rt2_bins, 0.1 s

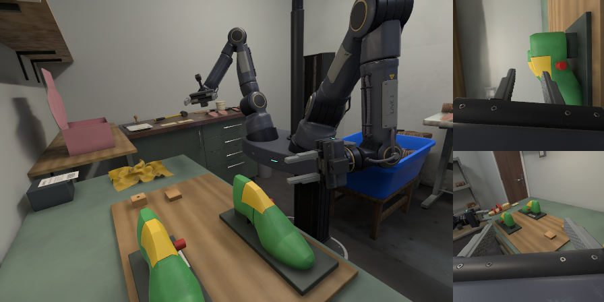R 369 -175 286, 58 81 -7, 81 -58 -10, 110. L 407 355 141, 91 -41 -6, 0 14 -99, 40. Base. Camera 771 672 356, -49 -81 -31, -84 54 -9

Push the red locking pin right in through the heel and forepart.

0 128 128 128 128 128 128 0 128 128 128 128 128 128 162 128 128 128
